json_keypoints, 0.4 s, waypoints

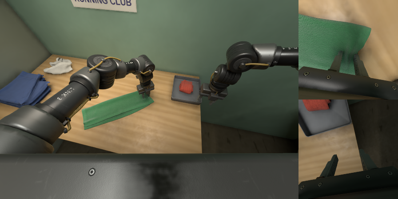R 440 -312 1013, 0 0 -100, -26 -97 0, 60. L 581 24 869, 0 0 -100, 40 -92 0, 31. Base. Head 0 57. Camera 119 -1 1534, 54 0 -84, 0 -100 0
{"right": {"points": [439.7, -312.0, 1132.8, 450.5, -273.4, 1012.8, 429.6, -350.5, 1012.7]}, "left": {"points": [581.3, 23.6, 988.9, 591.2, 0.2, 868.8, 570.6, 47.2, 868.9]}, "base": [0.0, 0.0, 0.000], "head": [-0.002, 0.999]}

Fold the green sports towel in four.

{"right": {"points": [440.3, -311.8, 1132.6, 451.0, -273.2, 1012.7, 430.1, -350.4, 1012.6]}, "left": {"points": [579.5, 29.2, 985.4, 587.5, 9.6, 865.5, 570.6, 48.2, 865.4]}}
